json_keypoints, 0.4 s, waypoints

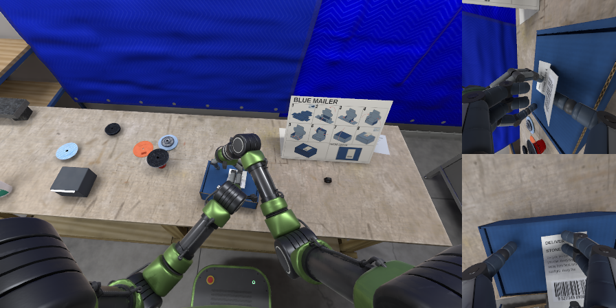R 532 37 998, 9 -3 -100, -14 -99 2, 70, tips 0 -44 145, 12 43 147, -12 43 146. L 468 0 1026, 82 -9 -56, -56 6 -83, 28, tips 0 24 129, 12 -21 131, -12 -21 130. Base. Head 3 57. Camera 96 2 1792, 54 3 -84, 5 -100 0
{"right": {"points": [521.9, 40.2, 1117.3, 538.5, 81.6, 997.1, 525.8, -7.8, 998.5], "thumb": [0.0, -44.4, 145.5], "index": [11.5, 42.9, 146.6], "middle": [-11.5, 43.3, 146.4]}, "left": {"points": [369.0, 10.9, 1093.8, 454.2, 1.1, 1006.6, 480.9, -1.9, 1046.1], "thumb": [0.0, 24.1, 129.1], "index": [11.5, -20.8, 130.9], "middle": [-11.5, -20.6, 130.2]}, "base": [0.0, 0.0, 0.000], "head": [0.050, 1.000]}

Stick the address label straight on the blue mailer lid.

{"right": {"points": [520.6, 40.4, 1099.6, 536.7, 80.9, 979.0, 524.1, -8.8, 981.3], "thumb": [0.0, -47.0, 145.9], "index": [11.5, 43.9, 146.7], "middle": [-11.5, 36.9, 147.8]}, "left": {"points": [362.4, 12.4, 1098.6, 448.5, 2.6, 1012.7, 473.4, -0.2, 1049.6], "thumb": [0.0, 21.1, 130.1], "index": [11.5, -21.1, 131.0], "middle": [-11.5, -20.7, 130.1]}, "base": [0.0, -0.1, 0.000]}
